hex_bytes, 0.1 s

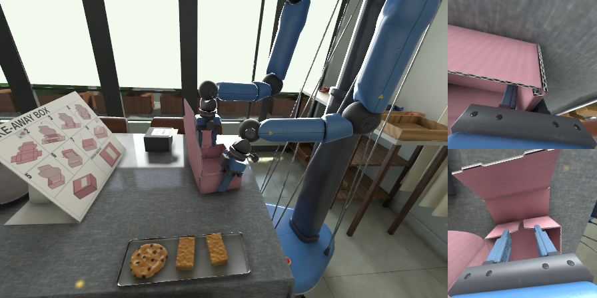R -47 406 782, -1 100 0, 95 1 31, 49. L 18 463 577, -38 92 -12, 32 1 -95, 23. Base. Camera 489, 3 48 88, 100 -7 0

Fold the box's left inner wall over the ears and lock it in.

80080080080080080078D7FD8088057F37D2809DEA800800800
